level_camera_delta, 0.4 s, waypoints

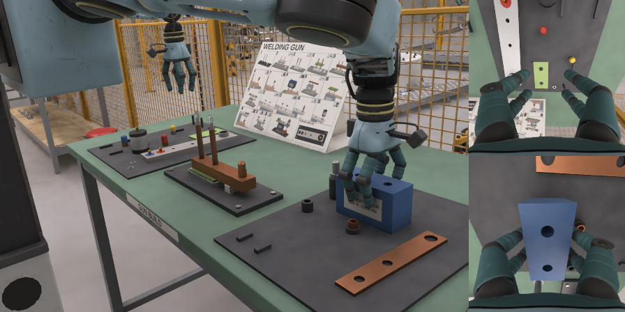R 217 328 686, 0 100 0, -81 0 -59, 49, tips 18 -32 131, 19 34 131, -19 33 131, -19 -32 131. L -184 216 1286, 0 100 0, -60 0 80, 50, tips 18 33 131, 19 -33 131, -19 -33 131, -19 33 131. Base. Camera 381, -3 33 94, 100 9 0

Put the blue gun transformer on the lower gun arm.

R500486499500500500485t500527491i500458483m500458483r500540483 L500500500500500500499t500500500i500500500m500500500r500500500 B500500500
